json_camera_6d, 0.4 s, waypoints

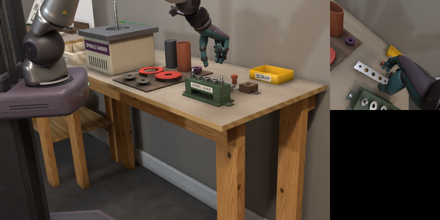R 159 -163 1344, 6 94 34, 78 -26 57, 44, tips 15 17 124, 24 76 125, 6 77 125, -10 40 66, -21 39 59. Base. Camera 421, -6 -94 -34
{"arm": {"position": [0.159, -0.163, 1.344], "rotation": [-0.620, -0.237, 0.748, 0.783, -0.255, 0.568], "gripper": 0.044, "thumb": [0.015, 0.017, 0.124], "index": [0.024, 0.076, 0.125], "middle": [0.006, 0.077, 0.125], "ring": [-0.010, 0.040, 0.066], "little": [-0.021, 0.039, 0.059]}, "base": [0.000, 0.000, 0.000]}

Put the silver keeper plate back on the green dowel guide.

{"arm": {"position": [0.169, -0.111, 1.387], "rotation": [-0.629, -0.232, 0.742, 0.776, -0.259, 0.576], "gripper": 0.044, "thumb": [0.015, 0.017, 0.124], "index": [0.024, 0.076, 0.125], "middle": [0.006, 0.077, 0.125], "ring": [-0.010, 0.041, 0.065], "little": [-0.021, 0.039, 0.059]}, "base": [0.000, 0.000, 0.000]}
